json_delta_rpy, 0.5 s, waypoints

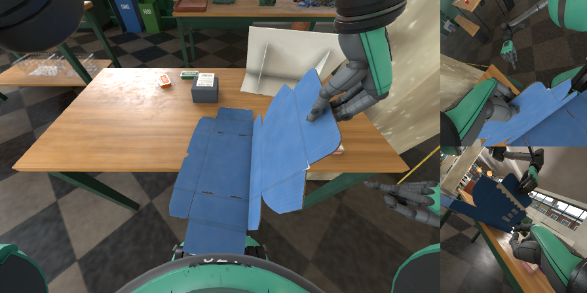R 250 -403 881, 43 47 -77, 53 56 64, 0, tips 33 78 95, 29 110 121, 5 40 64, -10 37 58, -22 37 55. L 347 -182 1071, 7 27 -96, 25 93 28, 0, tips 15 -41 125, 22 -54 125, 4 -52 126, -12 -51 122, -28 -50 109. Base. Head 0 46. Camera 143 0 1262, 58 0 -81, 0 -100 0

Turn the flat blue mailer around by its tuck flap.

{"right": {"position": {"x": 0.3, "y": 0.2, "z": 0.1}, "thumb": {"thumb_x": 0.0, "thumb_y": 0.3, "thumb_z": 0.2}, "index": {"index_x": 0.1, "index_y": 0.2, "index_z": -0.1}, "middle": {"middle_x": 0.0, "middle_y": -0.4, "middle_z": -0.1}, "ring": {"ring_x": -0.1, "ring_y": 0.1, "ring_z": -0.1}, "little": {"little_x": 0.3, "little_y": 0.0, "little_z": -0.1}}, "left": {"position": {"x": 81.8, "y": 10.4, "z": 3.7}, "rotation": {"roll": -2.7, "pitch": 0.5, "yaw": 30.4}, "thumb": {"thumb_x": 0.3, "thumb_y": -22.1, "thumb_z": -9.0}, "index": {"index_x": -1.2, "index_y": 10.8, "index_z": -4.7}, "middle": {"middle_x": 0.7, "middle_y": 7.6, "middle_z": -3.8}, "ring": {"ring_x": 0.0, "ring_y": 3.0, "ring_z": -1.0}, "little": {"little_x": 1.0, "little_y": 1.0, "little_z": 0.0}}, "base": {"forward": 0.1, "left": 0.0, "turn_left": 0.0}}
